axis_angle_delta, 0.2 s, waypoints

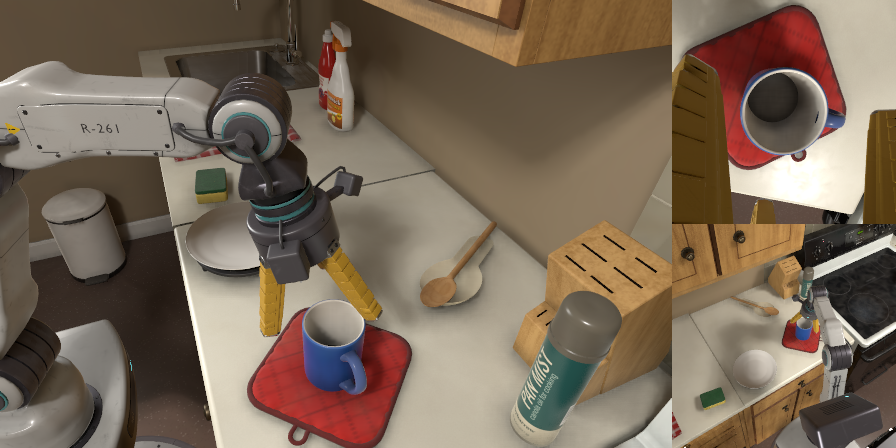R 460 -167 139, 23 -10 -97, 57 -79 21, 101. Camera 329 -511 536, 31 74 -60, 92 -38 1

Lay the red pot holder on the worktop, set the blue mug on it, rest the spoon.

position: -2.0 0.9 3.2; rotation: -0.06 0.99 0.10 0.2; gripper: 10.0
